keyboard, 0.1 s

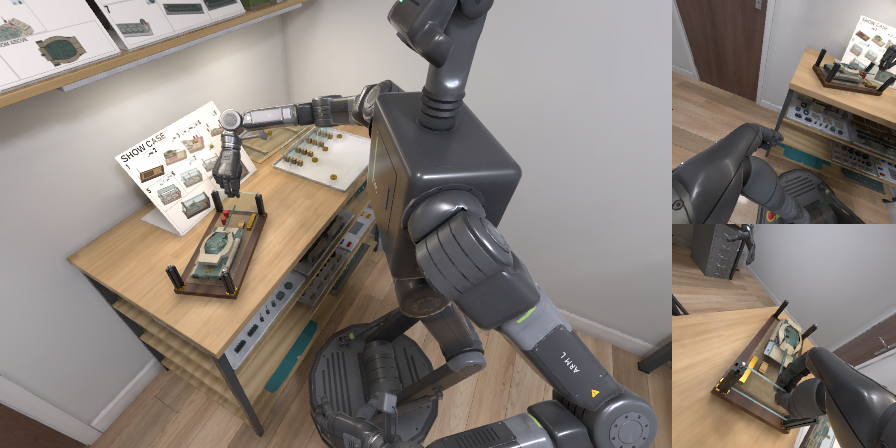R -322 693 852, -1 100 -10, -12 -10 -99, 0, tips 14 41 124, 23 53 125, 6 54 125, -10 41 58, -21 38 54. L 35 750 243, 13 66 74, 98 -21 2, 96, tips 15 12 123, 21 -106 124, 4 -106 125, -13 -107 122, -28 -104 102. Base. Camera 804, 0 70 71, 100 -1 0

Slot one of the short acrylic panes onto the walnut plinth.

-
